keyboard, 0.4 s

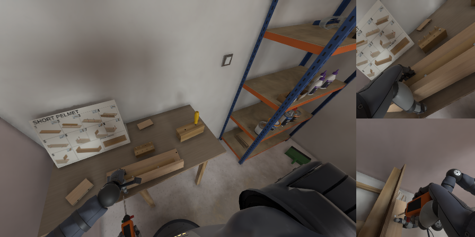R -211 735 28, -43 -2 90, -87 -26 -43, 36, tips 5 21 123, 21 69 125, 5 73 126, -12 75 122, -27 69 109. L -277 720 225, 0 100 0, 41 0 -91, 77, tips 14 0 124, 21 -92 125, 4 -93 126, -13 -93 122, -28 -95 107. Base. Camera 1603, 0 72 69, 100 0 0

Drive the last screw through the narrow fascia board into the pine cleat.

R> x15 thumb -2 0 0 L> r47 x1 thumb 1 -1 0 little 0 1 0
